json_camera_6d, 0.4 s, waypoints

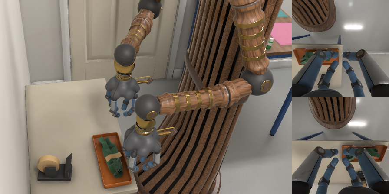R -103 55 1530, -10 74 66, -48 55 -68, 27, tips 0 -23 179, 23 0 179, 0 23 179, -23 0 179. L -24 239 1338, -10 74 67, 87 39 -30, 27, tips 0 23 179, 23 0 179, 0 -23 179, -23 0 179. Base. Camera 1213, 10 -74 -67
{"right": {"position": [-0.103, 0.055, 1.530], "rotation": [0.870, 0.390, -0.303, -0.483, 0.547, -0.683], "gripper": 0.027, "thumb": [0.000, -0.023, 0.179], "index": [0.023, 0.000, 0.179], "middle": [0.000, 0.023, 0.179], "ring": [-0.023, 0.000, 0.179]}, "left": {"position": [-0.024, 0.239, 1.338], "rotation": [0.476, -0.554, 0.683, 0.874, 0.386, -0.295], "gripper": 0.027, "thumb": [0.000, 0.023, 0.179], "index": [0.023, 0.000, 0.179], "middle": [0.000, -0.023, 0.179], "ring": [-0.023, 0.000, 0.179]}, "base": [0.000, 0.000, 0.000]}

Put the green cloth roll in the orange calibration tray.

{"right": {"position": [-0.103, 0.054, 1.531], "rotation": [0.872, 0.385, -0.303, -0.481, 0.551, -0.682], "gripper": 0.028, "thumb": [0.000, -0.023, 0.179], "index": [0.023, 0.000, 0.180], "middle": [0.000, 0.023, 0.179], "ring": [-0.023, 0.000, 0.179]}, "left": {"position": [-0.023, 0.237, 1.338], "rotation": [0.482, -0.552, 0.680, 0.871, 0.388, -0.303], "gripper": 0.027, "thumb": [0.000, 0.023, 0.179], "index": [0.024, 0.000, 0.179], "middle": [0.000, -0.023, 0.179], "ring": [-0.023, 0.000, 0.179]}, "base": [0.000, 0.000, -0.001]}
